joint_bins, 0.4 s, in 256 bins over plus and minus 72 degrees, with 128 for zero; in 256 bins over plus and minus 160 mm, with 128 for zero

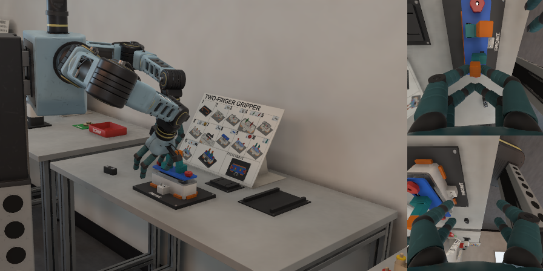R joints 55 93 -82 135 -79 56 13, 283 -222 952, -9 49 -86, -95 -29 -7, 73, tips 18 -45 131, 19 45 131, -19 45 131, -19 -45 131. L joints 87 1 -98 87 -89 82 -77, 381 -85 975, -7 0 -100, -95 -30 6, 12, tips 18 14 130, 19 -14 130, -19 -6 128, -19 6 128. Torso joints 768. Base. Camera -195 -1597 1422, 41 88 -25, 91 -42 4

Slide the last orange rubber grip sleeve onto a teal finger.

128 128 128 128 128 128 128 167 128 128 128 128 128 128 128 128 128 128 128 128 128 128 128 128 128 128 128 0 128 130 129 128 125 130 128 127 129 128 129 129 128 128 128 128
